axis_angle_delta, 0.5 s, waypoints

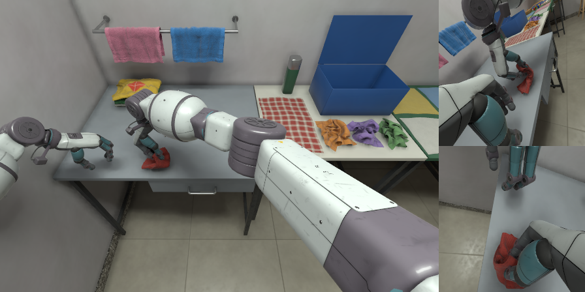R 668 255 846, -22 -47 -86, 36 77 -52, 4, tips 22 43 154, 30 68 156, 6 66 155. L 608 460 890, 2 -2 -100, -67 75 -2, 44, tips 21 -26 153, 30 -90 154, 6 -90 154. Base. Head 0 49. Camera 111 0 1543, 66 0 -75, 0 -100 0

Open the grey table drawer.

right position: -1.3 -6.6 7.3; rotation: 0.09 -0.08 -0.99 16.3; gripper: 0.0; thumb: 0.1 1.9 -0.6; index: -0.1 -1.3 -0.5; middle: 0.0 -0.6 -0.3
left position: 1.4 -4.8 0.2; rotation: -0.49 -0.63 0.61 20.4; gripper: 5.5; thumb: 0.1 0.6 0.0; index: 0.0 -0.5 0.0; middle: 0.0 -0.6 0.0
base: 0.0 0.0 0.0
